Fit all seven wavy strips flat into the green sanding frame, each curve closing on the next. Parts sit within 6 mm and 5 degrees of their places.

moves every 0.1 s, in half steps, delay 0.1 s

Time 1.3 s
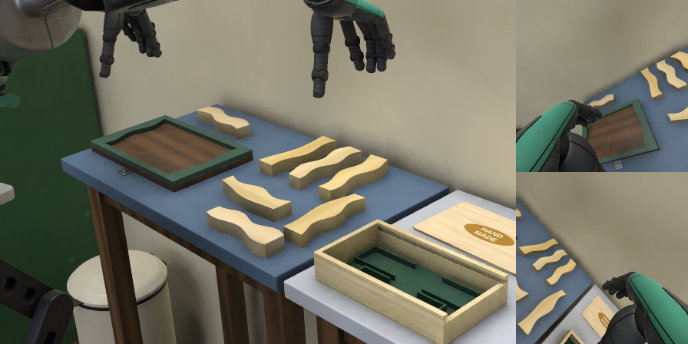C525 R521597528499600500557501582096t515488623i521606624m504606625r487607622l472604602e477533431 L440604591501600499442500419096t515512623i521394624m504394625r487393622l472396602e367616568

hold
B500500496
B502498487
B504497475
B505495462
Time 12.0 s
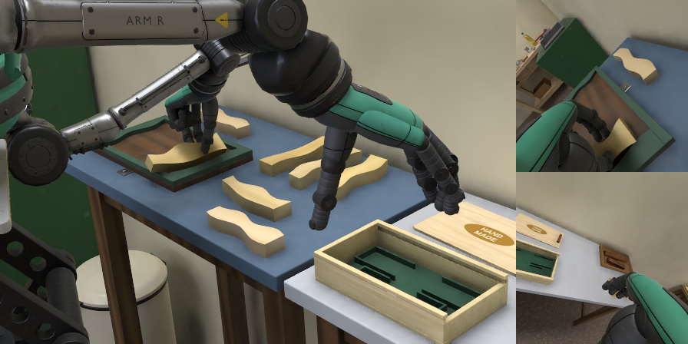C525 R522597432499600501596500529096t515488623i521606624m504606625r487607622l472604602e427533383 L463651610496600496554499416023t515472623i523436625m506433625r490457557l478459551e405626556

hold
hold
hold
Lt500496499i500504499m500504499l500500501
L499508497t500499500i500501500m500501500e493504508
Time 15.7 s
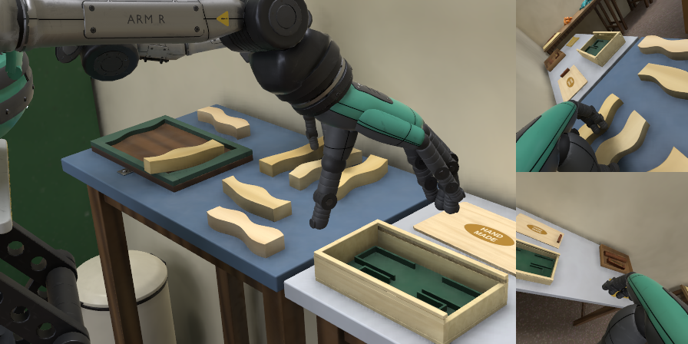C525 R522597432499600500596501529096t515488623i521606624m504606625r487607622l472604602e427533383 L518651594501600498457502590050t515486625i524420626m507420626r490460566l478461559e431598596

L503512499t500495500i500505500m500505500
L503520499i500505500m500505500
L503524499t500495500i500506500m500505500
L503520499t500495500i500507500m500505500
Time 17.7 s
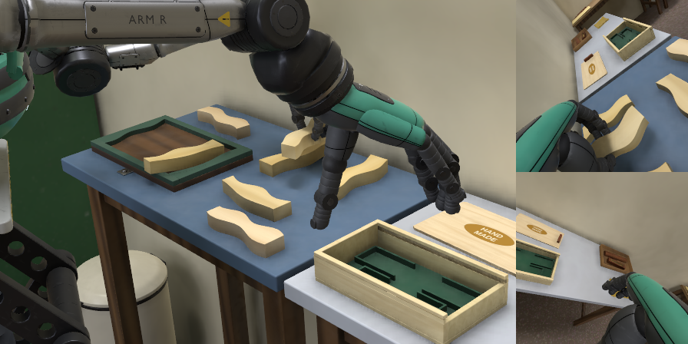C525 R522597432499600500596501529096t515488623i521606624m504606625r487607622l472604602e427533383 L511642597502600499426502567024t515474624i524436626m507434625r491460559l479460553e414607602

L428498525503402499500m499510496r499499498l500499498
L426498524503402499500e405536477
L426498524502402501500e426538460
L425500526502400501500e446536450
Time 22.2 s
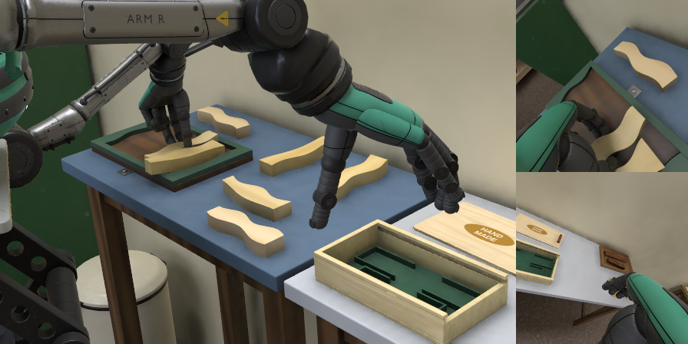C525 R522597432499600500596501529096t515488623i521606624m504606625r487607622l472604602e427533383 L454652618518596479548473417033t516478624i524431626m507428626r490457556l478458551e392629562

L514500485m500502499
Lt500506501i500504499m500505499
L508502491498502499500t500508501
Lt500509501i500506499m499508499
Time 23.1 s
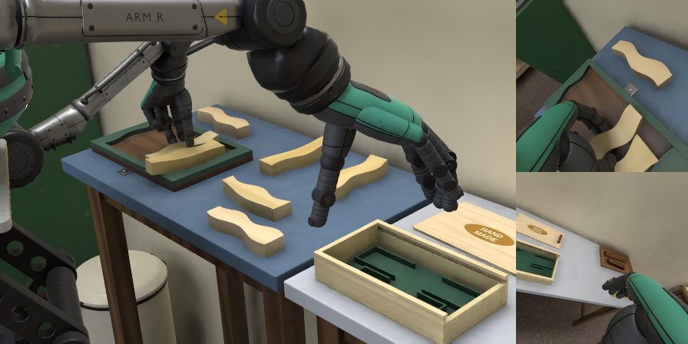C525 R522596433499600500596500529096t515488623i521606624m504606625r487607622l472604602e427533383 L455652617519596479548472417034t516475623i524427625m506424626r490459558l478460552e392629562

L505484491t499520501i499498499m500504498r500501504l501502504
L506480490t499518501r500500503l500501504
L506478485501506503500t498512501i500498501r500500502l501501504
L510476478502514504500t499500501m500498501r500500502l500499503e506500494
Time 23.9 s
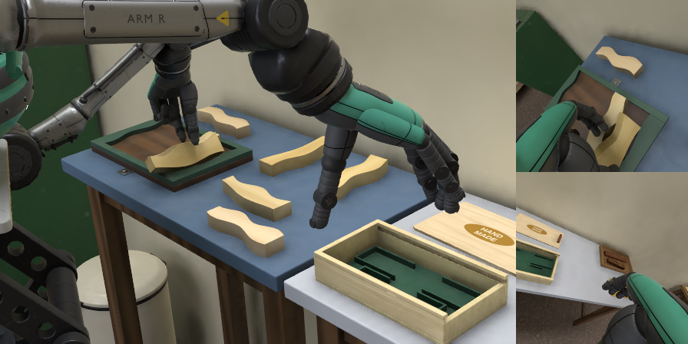C525 R522597432499600500596501529096t515488623i521606624m504606625r487607622l472604602e427533383 L459645606511597478528476407047t515486625i523424626m506424625r490460565l479461560e392629560

L543500393512560503500
L546510381508562502500i500500499e477502496
L547510384509562501500m500503501
L546506385510562499500m500501501
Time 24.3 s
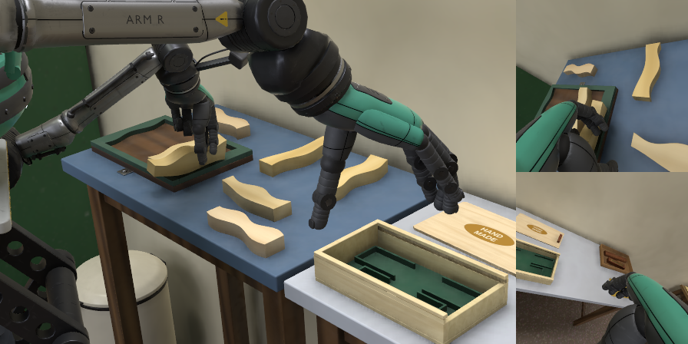C525 R522597432499600500596501529096t515488623i521606624m504606625r487607622l472604602e427533383 L468645583500599486486486402043t515482624i523424625m506424625r490460566l478461560e387629558

L543502386511562497500
L542504388509560496500m500499500
L540508391510560494500
L539514400508560493500e511498529
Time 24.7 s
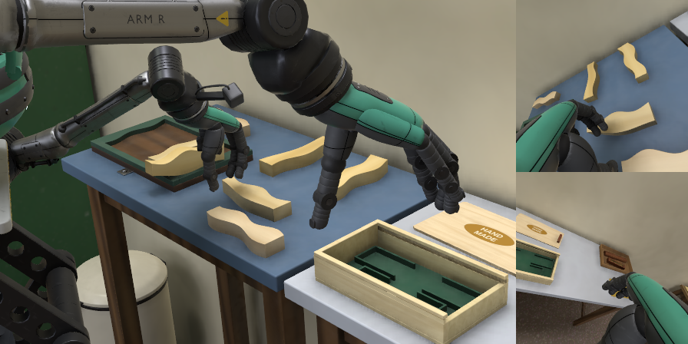C525 R522597432499600500596501529096t515488623i521606624m504606625r487607622l472604602e427533383 L477646560498600495444495417043t515482624i523424625m506424625r490460566l478461560e387629558

L533520415506552494500e519494555
L526520434504542493500e525492561
L518516457503530495500e521492547
L510510476499518497500e514494531
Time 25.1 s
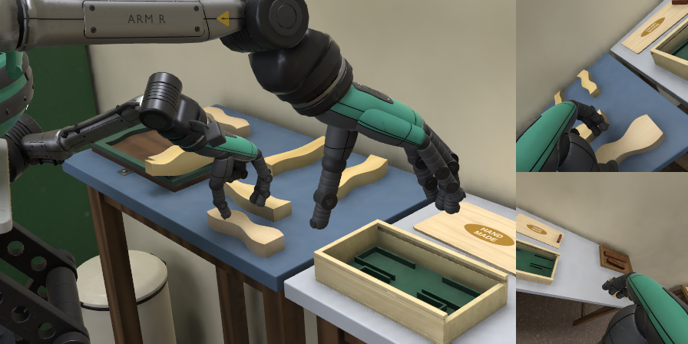C525 R522597432499600500596501529096t515488623i521606624m504606625r487607622l472604602e427533383 L483650543501600502419502442044t515482624i523424625m506424625r490460566l478461560e391628567

L506504490498508499500
hold
hold
hold
hold
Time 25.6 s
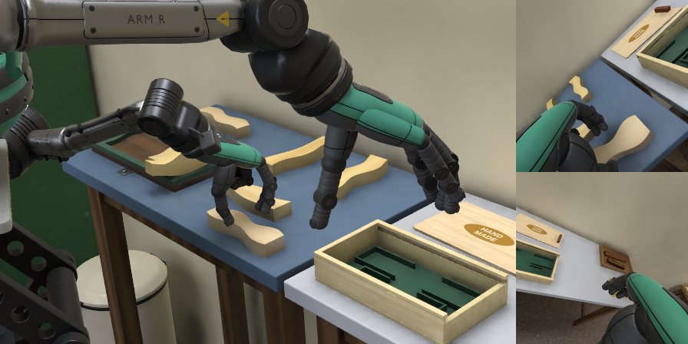C525 R522597432499600500596501529096t515488623i521606624m504606625r487607622l472604602e427533383 L484651541502600501415502447044t515482624i523424625m506424625r490460566l478461560e393628571

L498484503500502500500t500501500i500499500m500499500
L496466507500506500500
L489452526497522501500
L478448550496540502500
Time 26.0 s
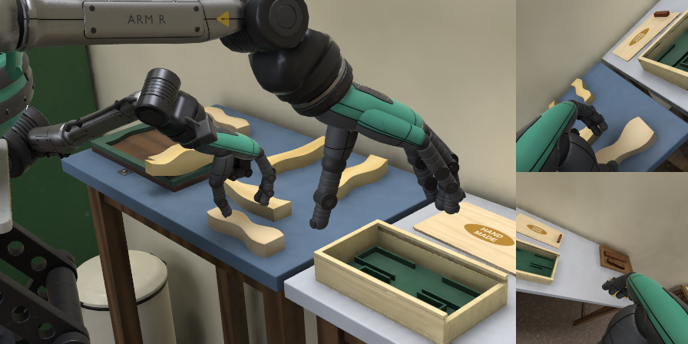C525 R522597432499600500596501529096t515488623i521606624m504606625r487607622l472604602e427533383 L483645543502600500412502453045t515483624i524423625m506423625r490460566l478461560e392627574

L464460578495560504500
L452478599495574504500
L445490611494580506500
L443494615493582508500
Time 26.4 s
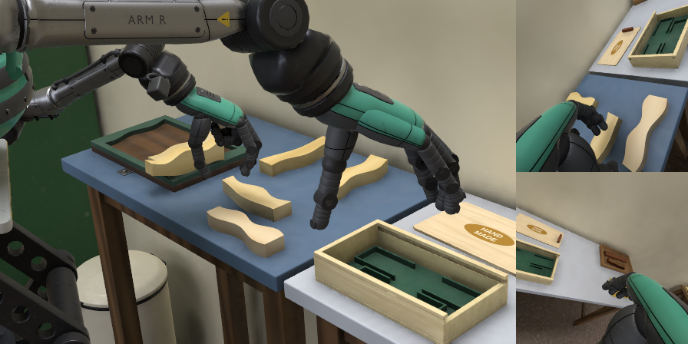C525 R522597432499600500596501529096t515488623i521606624m504606625r487607622l472604602e427533383 L475639559499600498400499494045t515483624i523423625m506423625r490460566l478461560e382621591

L443496617493584508500
L447498615496582507500e450394582
L454504607496578507500e477424551
L459508594498572508500e497452533
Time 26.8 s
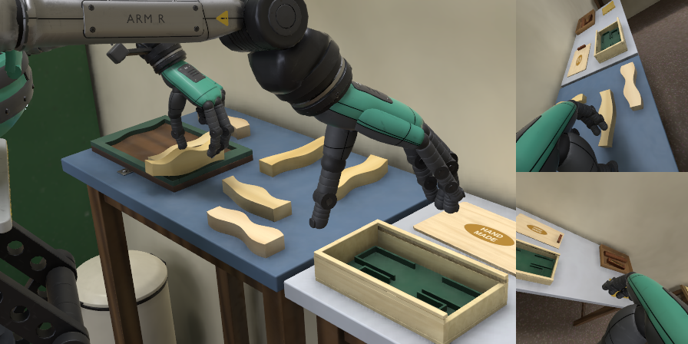C525 R522597432499600500596500529096t515488623i521606624m504606625r487607622l472604602e427533383 L462640585491600498419494558045t515483624i523423625m506423625r490460566l478461560e366596617

L469508570499554506500
L479508544498534503500
L490506522499516502500
hold
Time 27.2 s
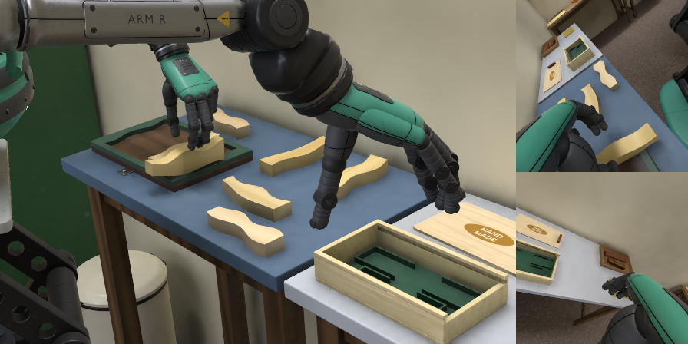C525 R522597432499600500596501529096t515488623i521606624m504606625r487607622l472604602e427533383 L458641595489599500438493578045t515483624i523423625m506423625r490460566l478461560e367592619

hold
hold
L499510502t500497500i500502500m500503500
L498520503501500503500t500495500i500504500m500505500
L498530503
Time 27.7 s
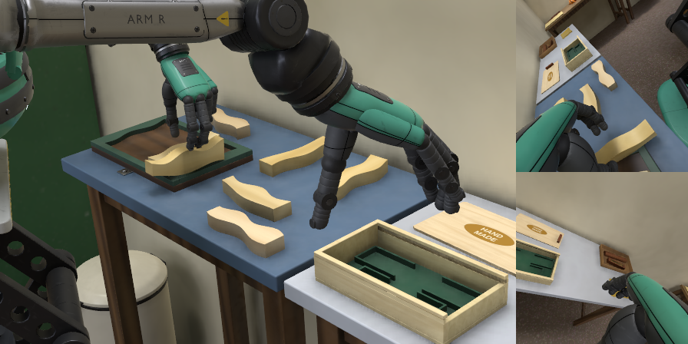C525 R522597432499600500596501529096t515488623i521606624m504606625r487607622l472604602e427533383 L457642596489599500439493579045t515483624i523423625m506423625r490460566l478461560e367592619

L498534503t500496500i500504500m500505500
L499530502t500497500i500504500m500505500
L500520500t500497500i500504500m500505500
Lt500497500i500504500m500505500
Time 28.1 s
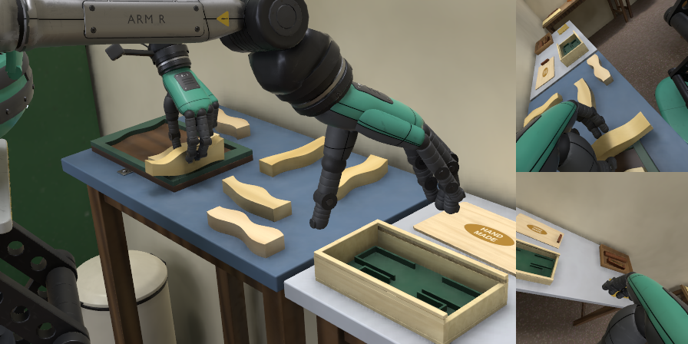C525 R522597432499600500596501529096t515488623i521606624m504606625r487607622l472604602e427533383 L457648596488599500439492579034t515478624i523428625m506430625r490460566l478461560e368594618

L500502500t500497500i500504500m500505500
Lt500496500i500504500m500505500
Li500504500m500505500
Lt500496500i500504500m500505500
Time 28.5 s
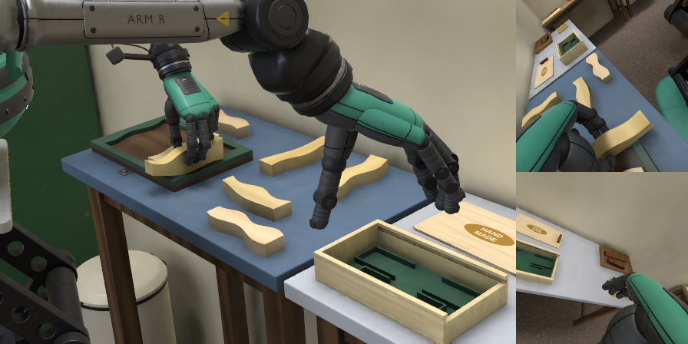C525 R522597432499600500596501529096t515488623i521606624m504606625r487607622l472604602e427533383 L457650596488599501439492579024t515474624i523434625m506436625r490460566l478461560e368595618

Lt500501500i500504500m500500499
L500498500i500504500m500499499
L500490500t500496499i500501500m500503499
L500480500t501486497i499503499m500507498r500499498l501499498
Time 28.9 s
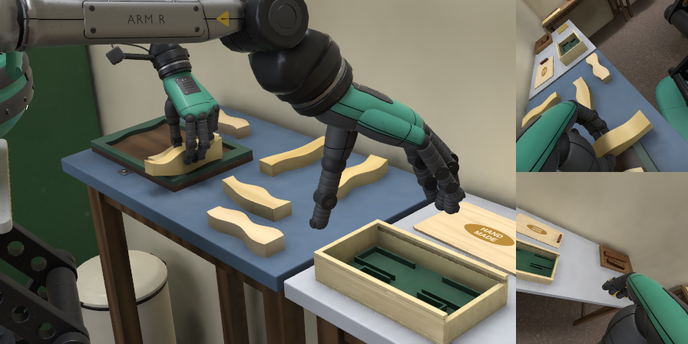C525 R522597432499600500596501529096t515488623i521606624m504606625r487607622l472604602e427533383 L457650596488599501439492579023t515475625i524437625m506437625r490460566l478461560e368595618

L507472495498500499500t502479495i499505498m499510497r500500497
L516472488496500495500t502479494i499508497m499511496l501500497
L532480477492500493500t501480494i499509497m499512495r500500497l500500497
L548492465487500490500r500500497
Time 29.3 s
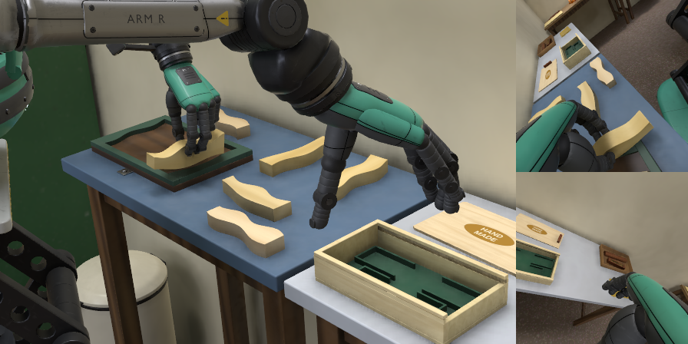C525 R522597432499600500596501529096t515488623i521606624m504606625r487607622l472604602e427533383 L459645595489599499439494579019t516471624i523437625m506437626r490460564l479460558e369594618

L566498450483498485500r500500497l500500498
L579500440481498482500r500500497l501499498
L588500436478498478500
L593500431476496477500r500499497l500499498
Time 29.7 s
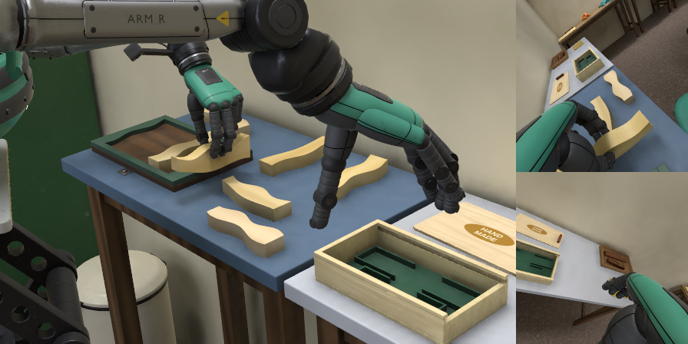C525 R522597432499600500596501529096t515488623i521606624m504606625r487607622l472604602e427533383 L472644585499599488438509578019t516471624i523437625m506438625r490460560l479460555e378602614

L594500430475496479500
L594502430478498478500
L594502430476498477500r500499498l500499498
L594504430476496477500
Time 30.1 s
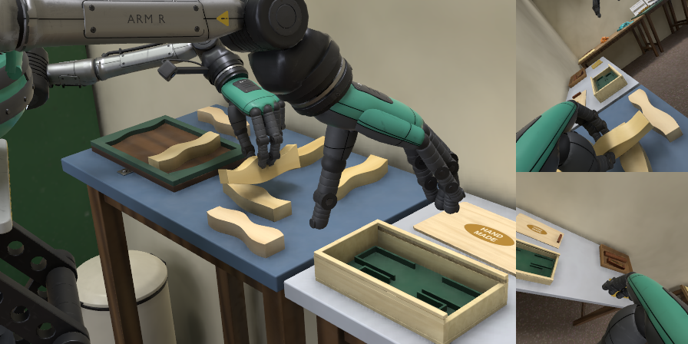C525 R522597432499600500596501529096t515488623i521606624m504606625r487607622l472604602e427533383 L493644570514595471440531574019t516471624i523437625m506438625r490459558l479459553e391612604

L590506432478496478500
L584510435480496479500r499498499
L572526447482496483500
L556540459485496486500
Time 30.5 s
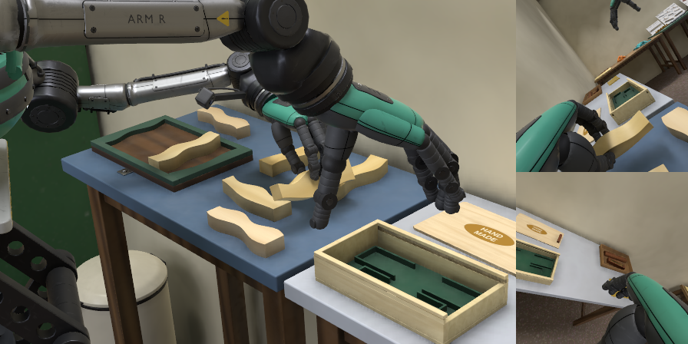C525 R522597432499600500596501529096t515488623i521606624m504606625r487607622l472604602e427533383 L515645553529584455446554565019t516471624i523437625m506438625r490458556l478458551e408618588

L538538471490498490500
L522526483495498493500
L508514493
hold
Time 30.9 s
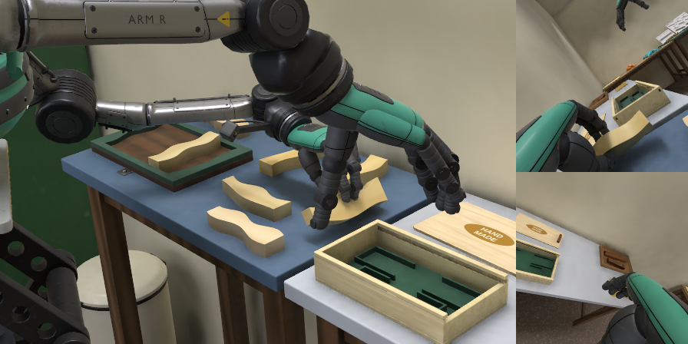C525 R522597432499600500596501529096t515488623i521606624m504606625r487607622l472604602e427533383 L522651547535579449449561561019t516471624i523437625m506438625r490457556l478458551e413619582

hold
hold
L498504503497498494500
L494508506493496489500t500481494
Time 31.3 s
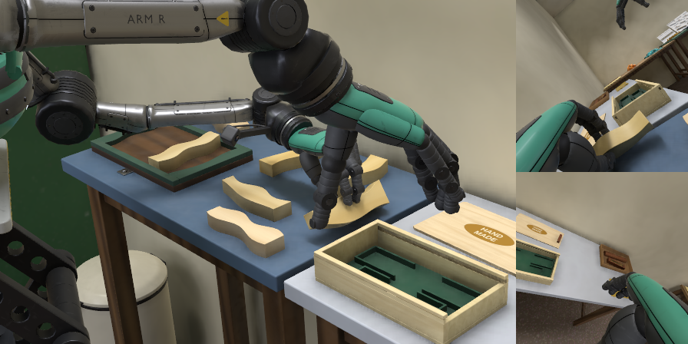C525 R522597432499600500596501529096t515488623i521606624m504606625r487607622l472604602e427533383 L522652547536579450449562560019t516471624i523437625m506438625r490457556l478458551e413619582

L495510504493496489500
L496508502
hold
hold
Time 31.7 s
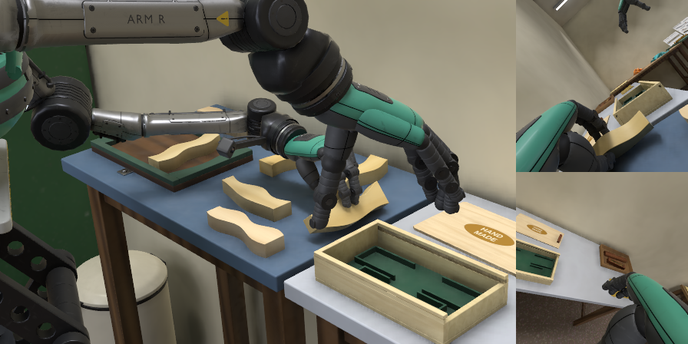C525 R522597432499600500596501529096t515488623i521606624m504606625r487607622l472604602e427533383 L522654548542574447452567556019t515471624i523437625m506438625r490457556l478458551e412621579

L500500500
hold
Lt500485496i499506498m500509496
Lt500495499i500502500m500503499
L500498500498500499500t500501500i500499500m500499500
L496498502t500501500
L493498508500500500500t500501500i500498500m500498500
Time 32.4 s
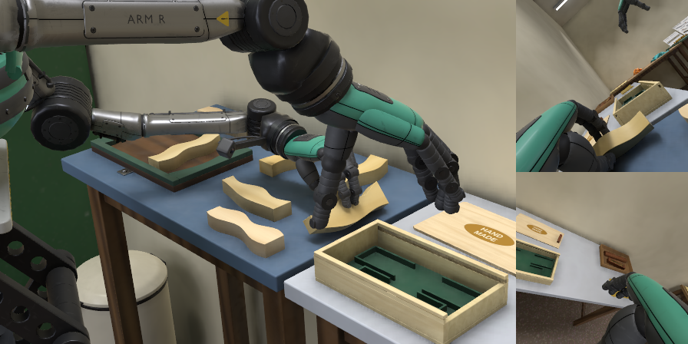C525 R522597432499600500596501529096t515488623i521606624m504606625r487607622l472604602e427533383 L522654548542574447452567556021t515473625i523437625m506437626r490457556l478458551e412620579

L488498514t500502500i500497500m500498500
L484498519t500505500i500494500m500493500r500501501l500501501
L483498520t500510500i500489500m500488500r500501502
L484496519t500514499i500484500m500484499r500502506l501502505
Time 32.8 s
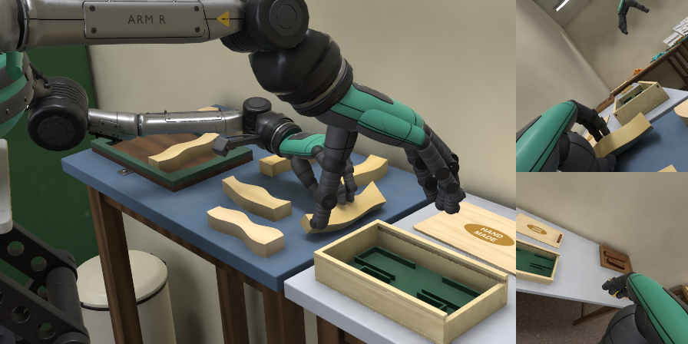C525 R522597432499600500596501529096t515488623i521606624m504606625r487607622l472604602e427533383 L519653551542574447452567556030t515477625i523432625m506432626r490458556l478459551e409621581

L486492515502500501500t500514499i500486500m500485499r500501504l501501504
L491488508503500502500t500509500i500491500r500503505l501502504
L496482502511498509500t500504500m500496500r500502503l501502503
L500480500519496518500r500501503
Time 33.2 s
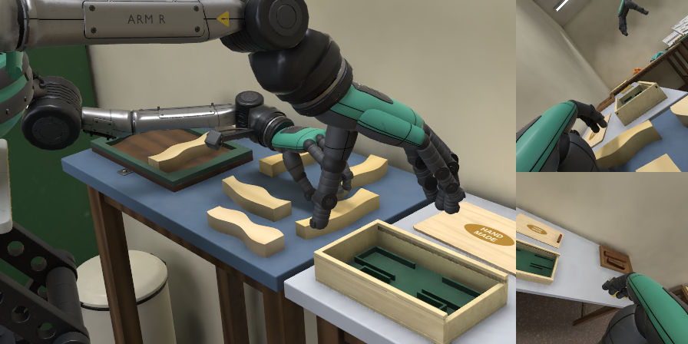C525 R522597432499600500596501529096t515488623i521606624m504606625r487607622l472604602e427533383 L516652554541576449451565558060t515491624i523416625m506416625r490460562l479461556e406621584

L505478496529494526500l500500502
L507480492534494529500r500500502
L510488487536492533500r500500502
L515498483536492533500r500499502l500499501
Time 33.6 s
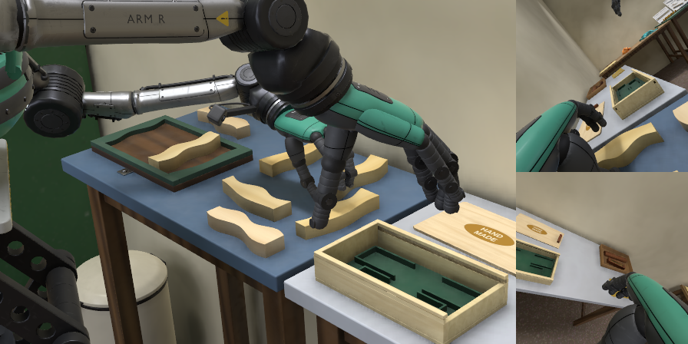C525 R522597432499600500596501529096t515488623i521606624m504606625r487607622l472604602e427533383 L517649553529589466440545566061t515491624i524416625m506415625r490461564l479462558e408618590

L518504481535492532500
L518506481531492530500
L515504486524494523500
L510502490514496515500
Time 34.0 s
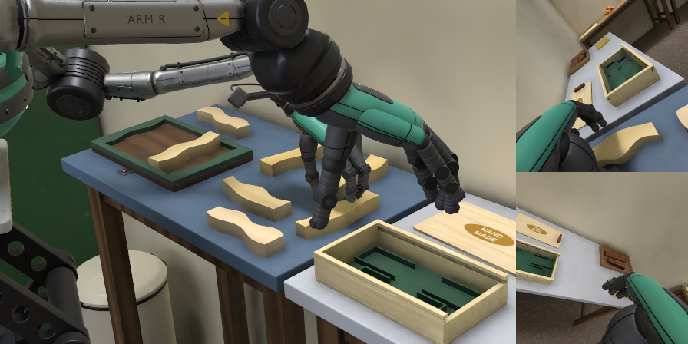C525 R522597432499600500596501529096t515488623i521606624m504606625r487607622l472604602e427533383 L519650550508599491429512570061t515492624i523416625m506415625r490460566l478461559e419612590

hold
L499500497502500501500
hold
L500498500
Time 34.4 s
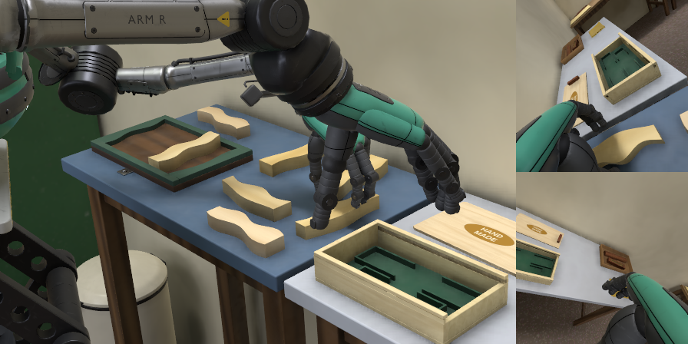C525 R522597432499600500596501529096t515488623i521606624m504606625r487607622l472604602e427533383 L520650549501600498428502569061t515492624i523416625m506415625r490460566l478461559e423610589

L500500500t500496500i500503500m500503500
L498506499500504500500i500501500m500501500
L495514497500508500500t500490500i500505500m500504500r500500498l501500499
L495522497500510500500t500498500i500501500m500501500r500500499l501500500
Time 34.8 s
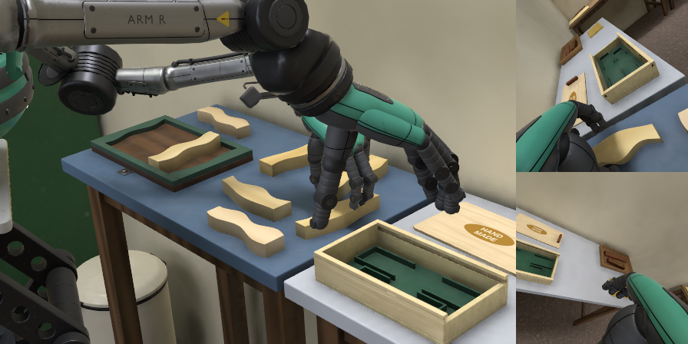C525 R522597432499600500596501529096t515488623i521606624m504606625r487607622l472604602e427533383 L520651549501600498429502570056t515488624i523417625m506417625r490460566l478461559e423610589

L495528497500510500500t500492500i500505500m500505500r500500499l500500499
L497522498t500502500i500501500m500501500r500500501l500500501
L498514499500502500500
L500508500i500499500
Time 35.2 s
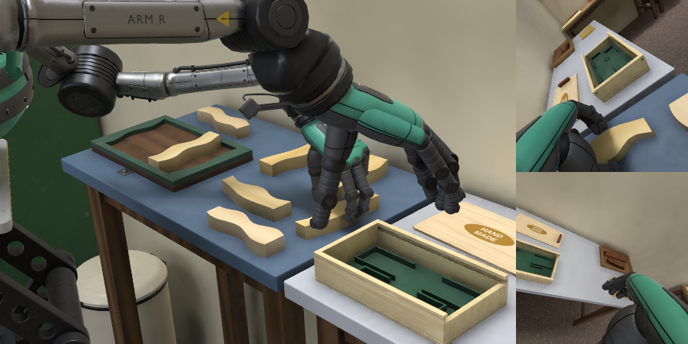C525 R522597432499600500596501529096t515488623i521606624m504606625r487607622l472604602e427533383 L519656549501600498433502574049t515485624i523421625m506420625r490460566l479461559e423610588

Li500499500
Lt500501500
hold
Lt500497500i500503500m500503500
Lt500495500i500505500m500505500
hold
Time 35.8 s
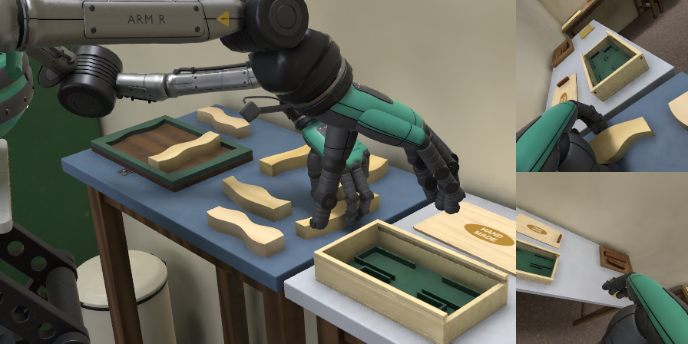C525 R522597432499600500596501529096t515488623i521606624m504606625r487607622l472604602e427533383 L519657549501600498433502574047t515484624i523422625m506422625r490460566l479461560e423610587

Lt500496500i500505500m500505500
Lt500496500i500505500m500505500
Li500505500m500505500
Lt500501500i500501500m500501500
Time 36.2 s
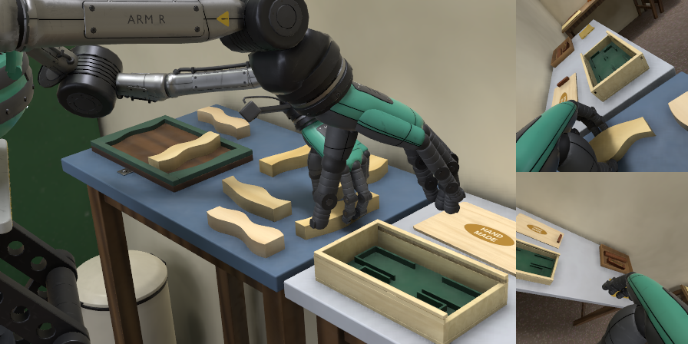C525 R522597432499600500596501529096t515488623i521606624m504606625r487607622l472604602e427533383 L519657549501600498433502574039t515481624i524427626m506427625r490460566l479461560e423610587

Lt500492499i500503499m500502499r500500499l500500499
Lt501484497i499506499m500506498r500500497l500500497
Lt502479495i499509498m500508497l501500497
Lm500509497r500500497
Lt501480496i499511498m499510497r500500497l501499498
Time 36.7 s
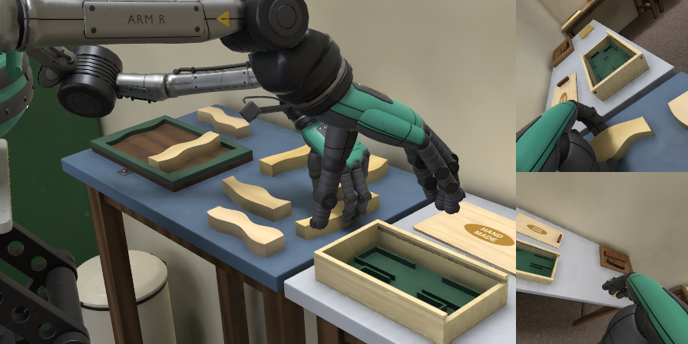C525 R522597432499600500596501529096t515488623i521606624m504606625r487607622l472604602e427533383 L519657549501600498433502574037t516479624i524427625m507427625r490460563l479461557e423610587

Lt501481496l501500498
Lr500500497l500500498
Lr500500497l500500498
L500496500
L500484500r500499497l500499498
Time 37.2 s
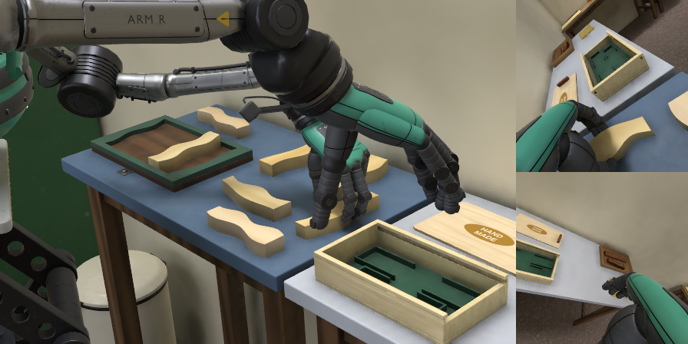C525 R522597432499600500596501529096t515488623i521606624m504606625r487607622l472604602e427533383 L519657549501600498433502574037t515479624i524428625m506428625r490460559l479460554e423610587

L500470500
L496456502
L492450507r500499499l500499499
L480456518
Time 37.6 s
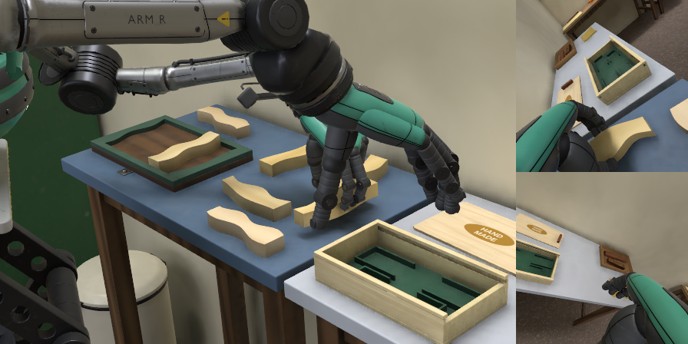C525 R522597432499600500596501529096t515488623i521606624m504606625r487607622l472604602e427533383 L519649549501600498433502574037t515479624i524428625m506428625r490459557l479459552e423609590

L467472534
L448486553r499499499l500499499
L432496569500498500500
L418500582
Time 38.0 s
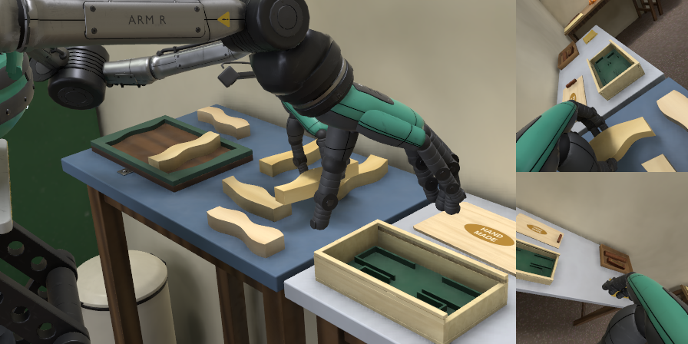C525 R522597432499600500596501529096t515488623i521606624m504606625r487607622l472604602e427533383 L510645558501600498433502574037t515479624i524428625m506428625r490458556l478458551e417609596

L409500588
L407498592502500501500
L409500593502498501500
L409500593500498500500
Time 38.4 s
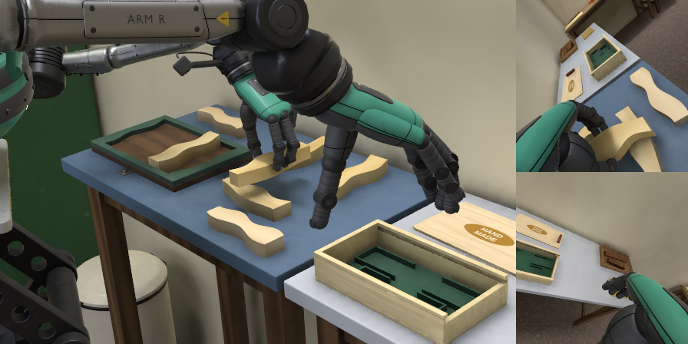C525 R522597432499600500596501529096t515488623i521606624m504606625r487607622l472604602e427533383 L492645577502600499432502573036t515479624i524428625m506428625r490458556l478458551e397608608

L407502592
L411502589500500500500
L416504585502498501500
L427506573
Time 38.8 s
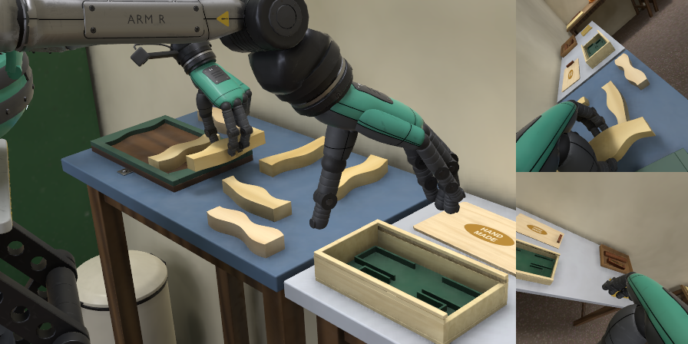C525 R522597432499600500596501529096t515488623i521606624m504606625r487607622l472604602e427533383 L473645596503600499431503572036t515479624i523428625m506428625r490458556l478458551e376599617

L443508559
L462508542
L476506525
L489502512
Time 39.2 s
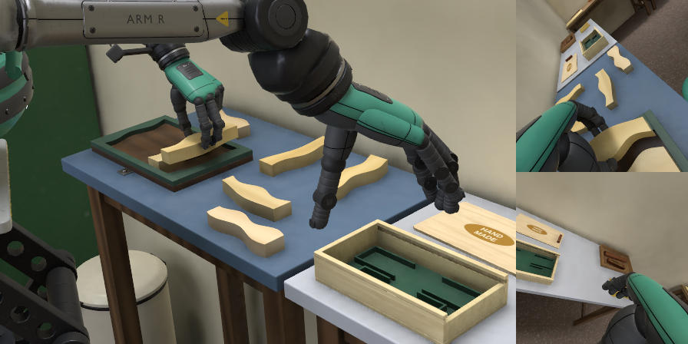C525 R522597432499600500596501529096t515488623i521606624m504606625r487607622l472604602e427533383 L462647607503600500431502572036t515479624i523428625m506428625r490458556l478458551e364591619

L496500502500500500500
hold
L500498500
L500500500
L500506500
